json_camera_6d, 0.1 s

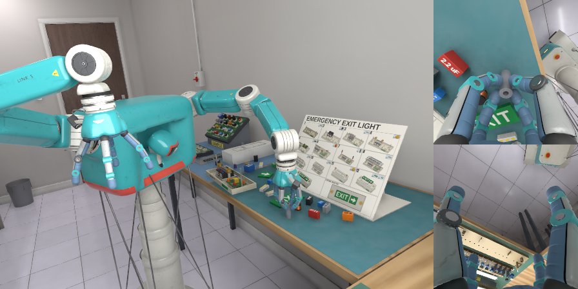R -212 55 593, 12 96 25, 95 -18 25, 126, tips 0 -73 123, 72 0 123, 0 72 123, -72 0 123. L 229 195 927, 11 96 25, -64 26 -72, 17, tips 0 15 123, 14 0 124, 0 -15 124, -15 0 124. Base. Camera 486, -11 -96 -25
{"right": {"position": [-0.212, 0.055, 0.593], "rotation": [-0.285, -0.207, 0.936, 0.951, -0.183, 0.249], "gripper": 0.126, "thumb": [0.000, -0.073, 0.123], "index": [0.072, 0.000, 0.123], "middle": [0.000, 0.072, 0.123], "ring": [-0.072, 0.000, 0.123]}, "left": {"position": [0.229, 0.195, 0.927], "rotation": [0.757, 0.083, -0.648, -0.644, 0.261, -0.719], "gripper": 0.017, "thumb": [0.000, 0.015, 0.123], "index": [0.014, 0.000, 0.124], "middle": [0.000, -0.015, 0.124], "ring": [-0.015, 0.000, 0.124]}, "base": [0.000, 0.000, 0.000]}

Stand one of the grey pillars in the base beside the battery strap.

{"right": {"position": [-0.212, 0.055, 0.593], "rotation": [-0.285, -0.207, 0.936, 0.951, -0.183, 0.249], "gripper": 0.126, "thumb": [0.000, -0.073, 0.123], "index": [0.072, 0.000, 0.123], "middle": [0.000, 0.072, 0.123], "ring": [-0.072, 0.000, 0.123]}, "left": {"position": [0.229, 0.195, 0.927], "rotation": [0.757, 0.084, -0.648, -0.645, 0.262, -0.718], "gripper": 0.000, "thumb": [0.000, 0.010, 0.123], "index": [0.008, 0.000, 0.123], "middle": [0.000, -0.009, 0.123], "ring": [-0.009, 0.000, 0.123]}, "base": [0.000, 0.000, 0.000]}
